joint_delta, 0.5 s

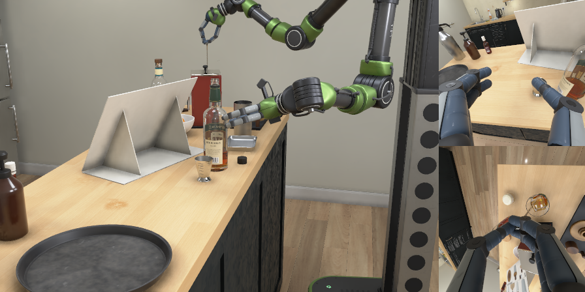R joints 34 38 83 35 -65 147, 716 -540 1254, 43 1 -90, -90 -2 -43, 0, tips 0 -4 144, 12 3 146, -12 3 146. L joints 51 0 103 67 -99 11, 522 448 1129, 94 0 -33, -9 -96 -26, 68, tips 0 43 145, 12 -42 147, -12 -42 146. Torso joints 814. Base. Camera 414 1875 1491, 10 -95 -29, -100 -10 -1

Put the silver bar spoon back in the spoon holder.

R505496508503494499500t500505498i500496498m500495498 L500500501500500500501t500500500i500499500m500500500 B500500500
